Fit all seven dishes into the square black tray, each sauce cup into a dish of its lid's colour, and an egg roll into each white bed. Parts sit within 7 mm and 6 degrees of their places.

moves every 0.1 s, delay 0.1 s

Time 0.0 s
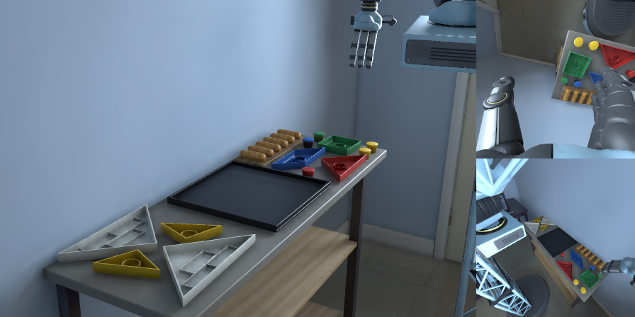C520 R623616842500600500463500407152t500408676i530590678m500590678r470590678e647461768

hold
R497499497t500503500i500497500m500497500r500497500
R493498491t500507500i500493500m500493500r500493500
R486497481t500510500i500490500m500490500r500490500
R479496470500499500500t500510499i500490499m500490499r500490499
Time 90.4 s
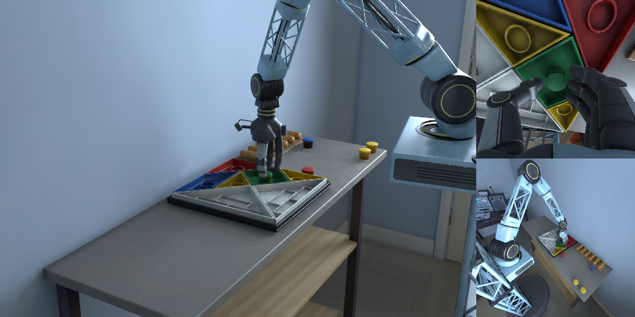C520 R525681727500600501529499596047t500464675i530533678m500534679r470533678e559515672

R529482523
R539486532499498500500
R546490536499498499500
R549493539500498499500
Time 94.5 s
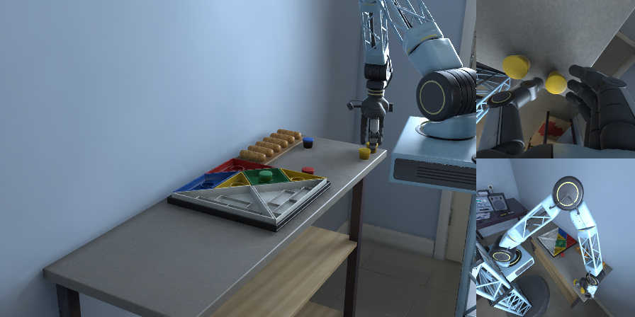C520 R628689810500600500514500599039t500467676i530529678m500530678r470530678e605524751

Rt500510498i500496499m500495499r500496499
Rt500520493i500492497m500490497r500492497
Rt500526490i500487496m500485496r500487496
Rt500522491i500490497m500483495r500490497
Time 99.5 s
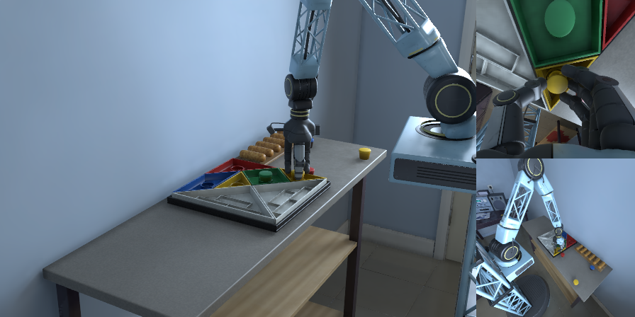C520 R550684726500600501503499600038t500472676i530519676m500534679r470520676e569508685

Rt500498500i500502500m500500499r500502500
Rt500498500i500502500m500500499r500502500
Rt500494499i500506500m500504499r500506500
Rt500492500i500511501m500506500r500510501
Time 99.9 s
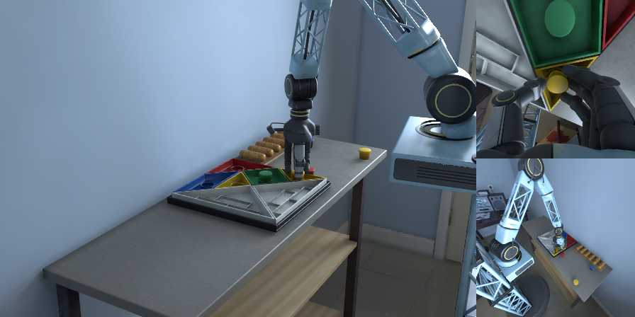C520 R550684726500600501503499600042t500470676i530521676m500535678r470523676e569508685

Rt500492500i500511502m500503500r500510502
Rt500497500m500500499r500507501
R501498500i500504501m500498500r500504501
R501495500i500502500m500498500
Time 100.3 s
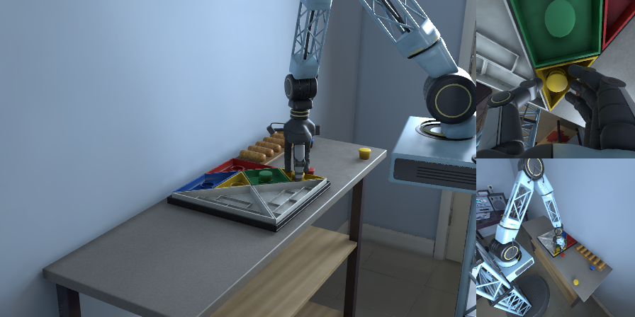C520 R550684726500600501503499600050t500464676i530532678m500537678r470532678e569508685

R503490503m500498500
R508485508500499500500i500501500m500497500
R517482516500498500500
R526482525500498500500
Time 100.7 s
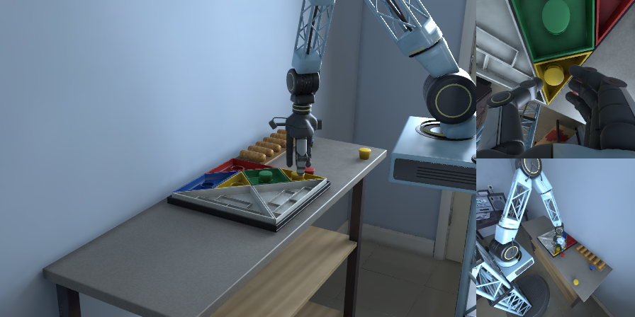C520 R554678729500600501501499600047t500464676i530533678m500535678r470533678e574504685

R535485534500497500500
R541488541500497500500
R545491544499497500500
R545493544499496499500
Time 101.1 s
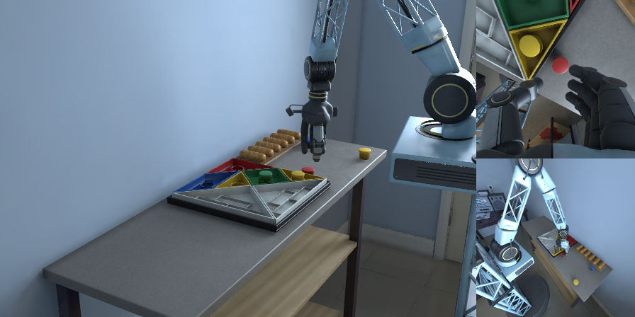C520 R570673746499600500497500600047t500464676i530533678m500534678r470533678e585500696

R545496544500496499500e516501528
R544499543501496499500e515503529
R543501542500497500500e512506530
R543503542500497500500
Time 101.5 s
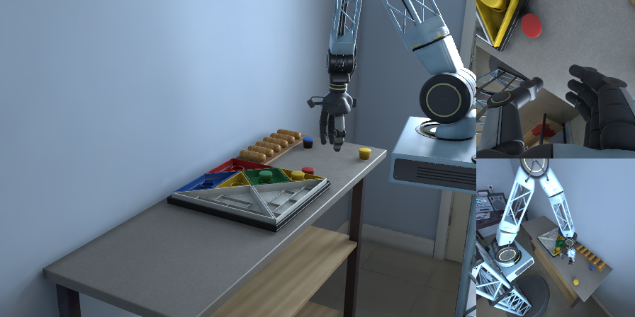C520 R589672765499600500491500600047t500464676i530533678m500534678r470533678e592501709

R543505542500496500500
R545508542500496499500
R543509542501497499500
R537509538501497500500
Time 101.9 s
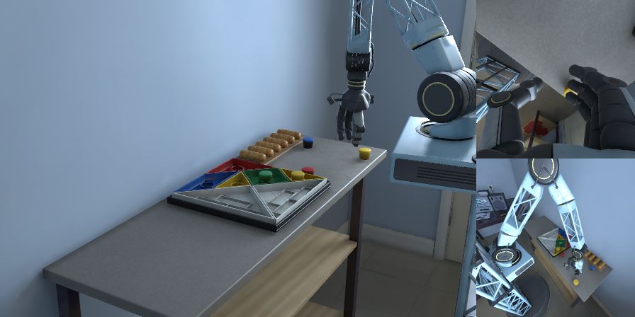C520 R608675784500600499485501599047t500464676i530533678m500534678r470533678e599506725

R531507530
R522505520500499500500
R512503511
R504502505501499499500
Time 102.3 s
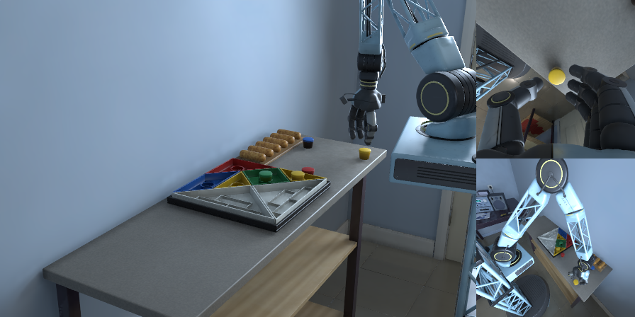C520 R618677793500600499483501599047t500464676i530533678m500534678r470533678e604510734

R501501501
hold
hold
R500503499t500497500i500504500m500503500r500504500
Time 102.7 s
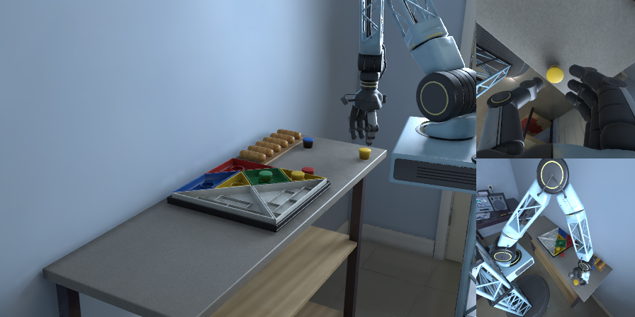C520 R618677794500600500482500598047t500464676i530533678m500534678r470533678e604510734

R500508499
R501514499
R501519499
R501520499
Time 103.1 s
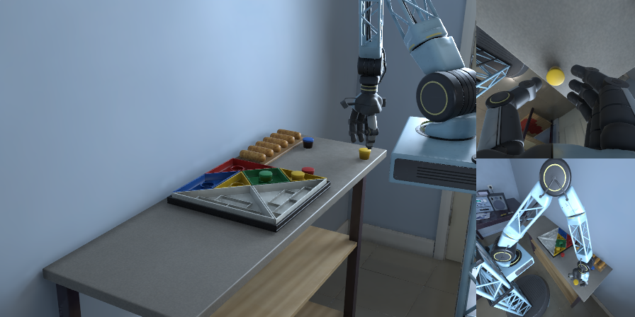C520 R618683793501600500482500598052t500461676i530537678m500537678r470537678e604513739

R501518499e501510513
R500512499e501507509
R500507499e501504505
Re501501502
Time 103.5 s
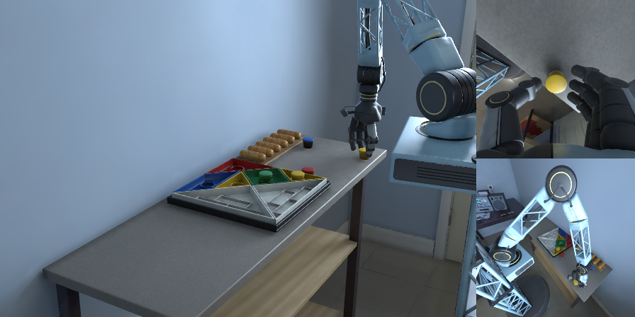C520 R618689793501600500483500598052t500461676i530537678m500537678r470537678e604517743

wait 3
R500500500t500503500i500497500m500496500r500496500
Rt500507500i500493500m500493500r500493500
Rt500510500i500490500m500490500r500490500
Rt500504500i500498500m500499500r500498500
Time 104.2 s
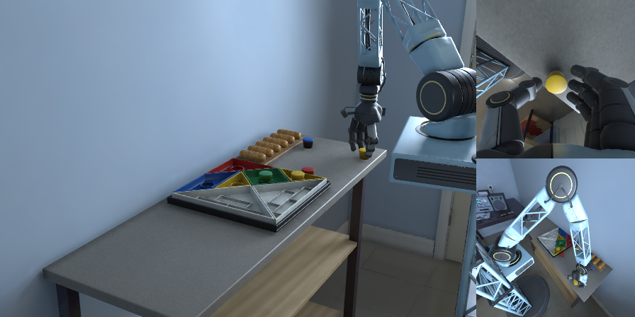C520 R618689793500600500483500598044t500465676i530533678m500532678r470532678e604517743

Rt500507498i500497499m500496499r500496499
Rt500515495i500494498m500491497r500493497
Rt500525491i500487497m500485496r500487496
Ri500488497m500483495r500488497
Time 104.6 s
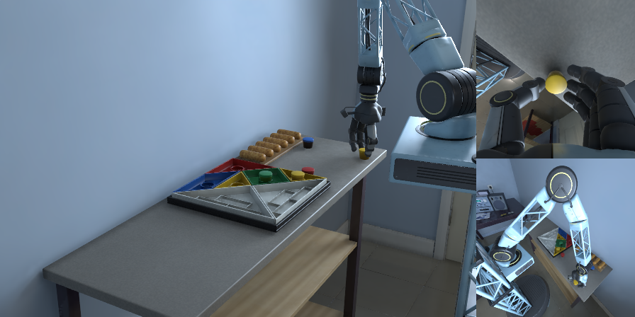C520 R618689793500600500483500598037t500471674i530527677m500532678r470525676e604517743

R500498500t500522492i500490497m500478494r500490498
R500495500t500519494i500494499m500473493
R500488500i500496499m500471492r500496499
R500479500i500498500m500469491r500497500
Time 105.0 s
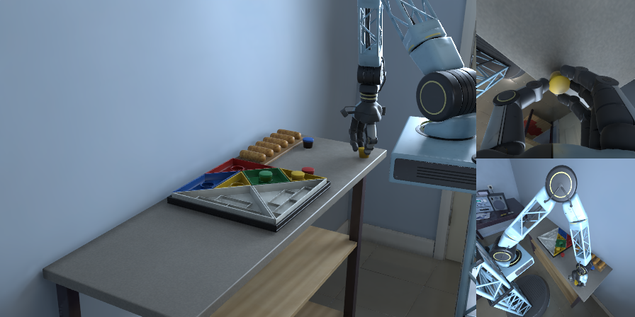C520 R618687793500600500482500598035t500477673i530515674m500536679r470514674e604515741

R497474497t500515494m500475494r500499500
R492472494t500513496i500501501m500477495r500501501
R482476488500499500500t500510497i500503501m500478495r500503501
R470482481500498500500t500508498i500504502m500479496r500504502
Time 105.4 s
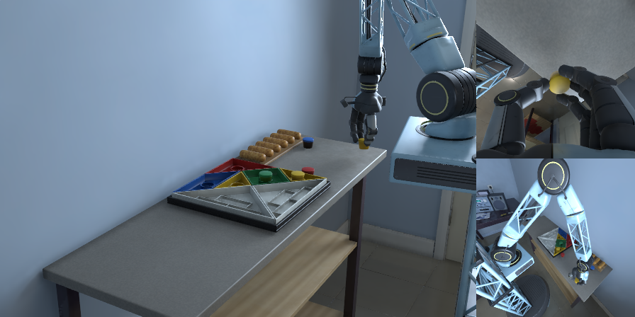C520 R616676791500600500482500598036t500477674i530514674m500536680r470513674e603508731

R458489473500496500500t500506499i500504502m500480496e479490469
R450493468499496500500t500504499i500504502m500482496r500504502
R446496465499496500500t500504499i500503501m500483496r500503501
R445497464500495500500t500503499i500503501m500485497r500504501
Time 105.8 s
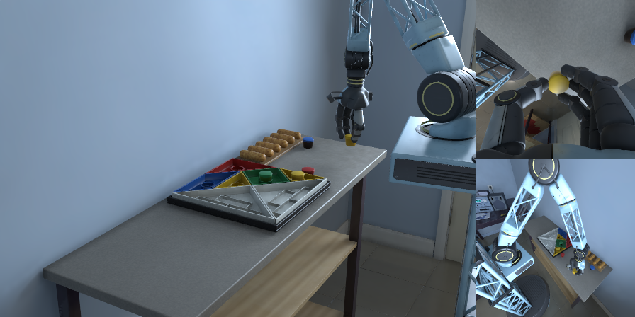C520 R597672779500600500478500597037t500474676i530519676m500534680r470518676e594504717

R445498465500495500500t500503499i500503501m500487497
R445498464500496500500t500503499
R445498464499496500500m500486496
R445499464499495500500t500507498m500485496
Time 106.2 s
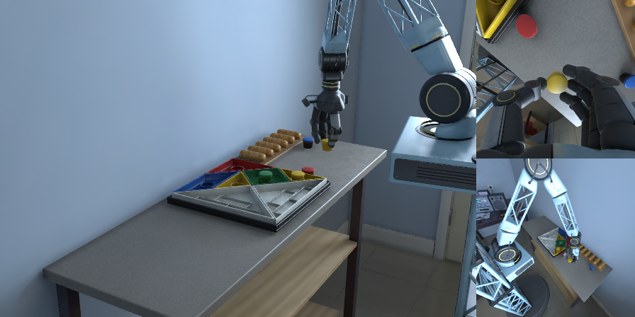C520 R574671763500600500471500596037t500471676i530522677m500532679r470520677e585503703

R445500465500495501500t500509497i500499499m500485496r500499500
R445501465500496501500t500511497i500498499m500485496
R446500465500496500500t500512497r500498499
R446501464500495500500i500498499m500484495r500498499e477508470
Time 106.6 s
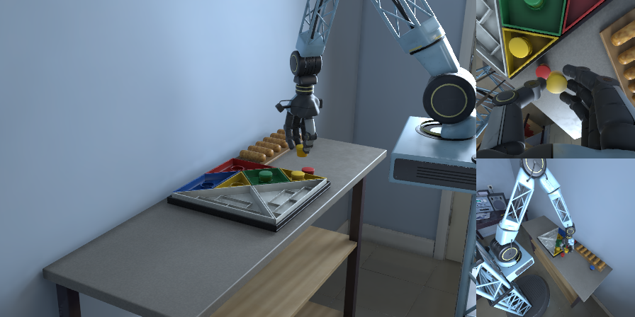C520 R550671748500600500465500594036t500471676i530521677m500531679r470520677e576504690

R445503464500495501500e478509471
R445503464499496501500i500499500m500484496
R445503465499496501500
R445504465500495501500
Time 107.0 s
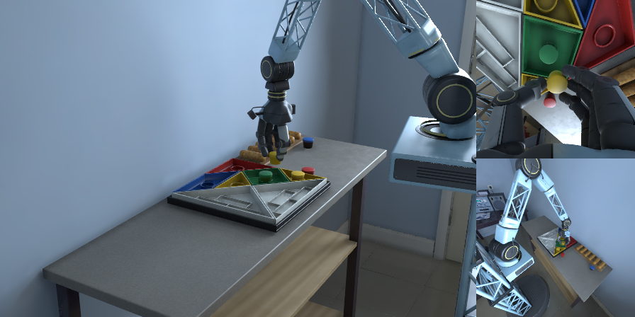C520 R527672732500600500459500591036t500472676i530519676m500532679r470518676e566509678

R449504467500495500500t500509497i500501500m500486496
R454503470500496500500r500501500
R464503477500497501500t500507498
R476502484m500485496r500501501
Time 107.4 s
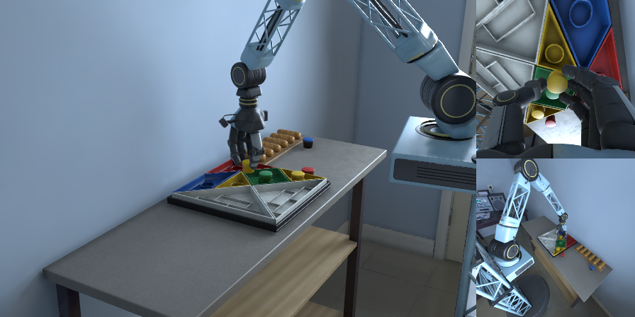C520 R506674718501600500453500588036t500472676i530520676m500532679r470519676e559515669

R487501492t500508497m500483495
R495500497t500510497r500499500
Ri500499500
Rt500511497
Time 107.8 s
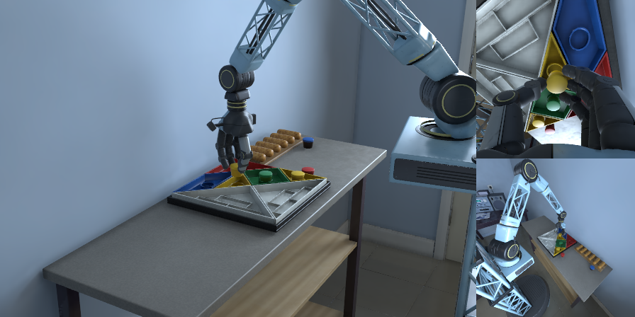C520 R501674714500600500452500588036t500472676i530520676m500531679r470519677e558516667

hold
R500501500
R500505500
R501510499
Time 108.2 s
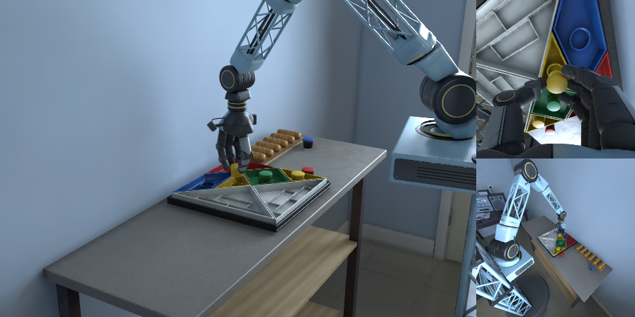C520 R501675714500600500452500588036t500472676i530519676m500532679r470519676e557516668

R501515499501500501500
R501517499
R501516499
R500512500t500510497
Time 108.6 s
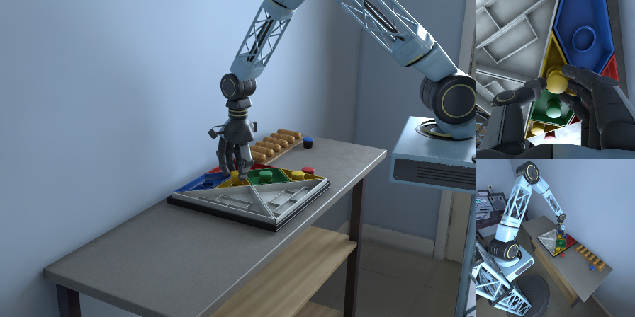C520 R501682714499600501452499588036t500472676i530519676m500532679r470519676e554520669

R500507500
R500503500
hold
R500500500
